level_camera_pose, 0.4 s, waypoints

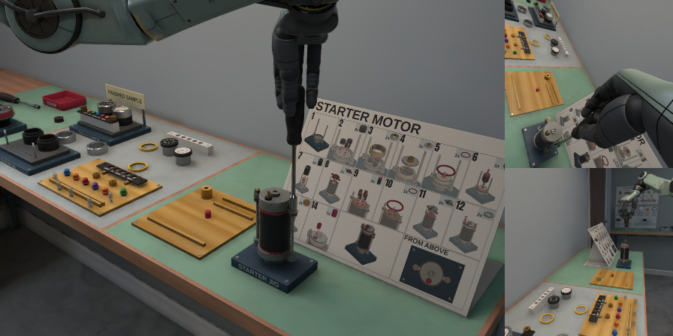R 54 249 767, -1 100 0, 0 0 100, 18, tips 19 47 149, 28 80 152, 6 88 151, -16 63 143. Base. Camera 580, 0 42 91, 100 1 0
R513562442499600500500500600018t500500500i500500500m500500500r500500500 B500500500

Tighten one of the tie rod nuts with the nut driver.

R513563442499600500500500600003t501511496i500497499m500494499r500499500
